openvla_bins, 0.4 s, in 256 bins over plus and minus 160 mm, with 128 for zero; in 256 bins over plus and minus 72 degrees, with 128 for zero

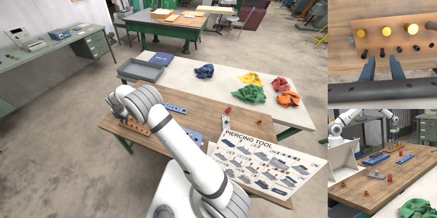R -288 81 803, 1 63 78, 92 29 -25, 29. Base. Camera 767, 0 -62 -78

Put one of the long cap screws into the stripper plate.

129 138 141 128 128 128 67 128 128 128
